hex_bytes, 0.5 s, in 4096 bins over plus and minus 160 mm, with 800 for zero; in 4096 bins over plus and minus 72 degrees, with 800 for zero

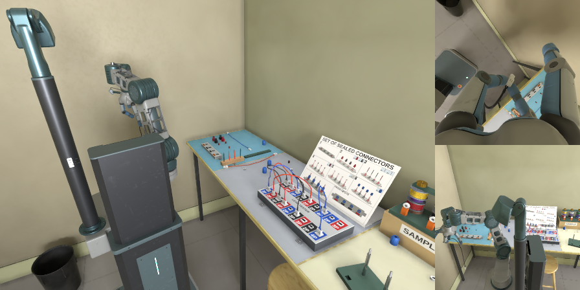R -482 353 1275, -6 93 35, 85 -14 50, 6, tips 0 -12 156, 97 0 156, 0 13 156, -97 0 156. Base. Camera 731, -2 40 92, 100 5 0

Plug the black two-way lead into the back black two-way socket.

7F78157FF800800800FFF8008008008008008008008008008008008004A585E68B
